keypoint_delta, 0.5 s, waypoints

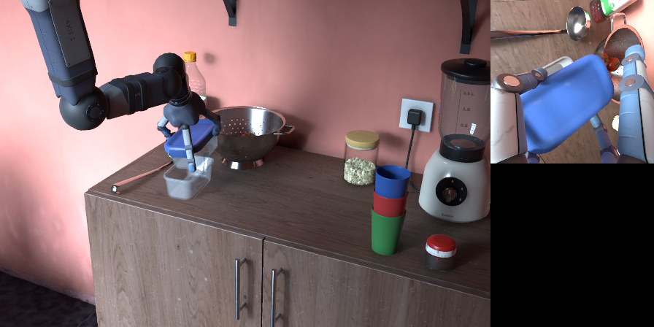R -128 630 1563, 15 83 53, 99 -15 -4, 100, tips 0 -61 147, 102 0 139, 0 55 147, -111 0 133. Base. Camera 790, 0 41 91, 100 -1 0

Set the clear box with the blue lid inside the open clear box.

R492513508505497495476502512t500510500i502500499m499486498r500500500 B500500500
